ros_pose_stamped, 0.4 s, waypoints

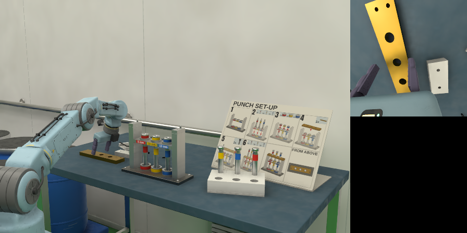R 719 337 38, -1 34 -94, 100 -2 -1, 68. Base. Camera -463 -901 497, 80 58 -18, 59 -81 0
pose: {position: {x: 0.7192, y: 0.3375, z: 0.0382}, orientation: {x: -0.703, y: -0.690, z: -0.119, w: 0.127}}
gripper: {position: 0.0683}
base: {forward: 0.0000, left: 0.0000, turn_left: 0.000}

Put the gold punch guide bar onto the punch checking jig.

pose: {position: {x: 0.7166, y: 0.3373, z: 0.0182}, orientation: {x: -0.703, y: -0.690, z: -0.119, w: 0.127}}
base: {forward: 0.0001, left: 0.0000, turn_left: 0.000}
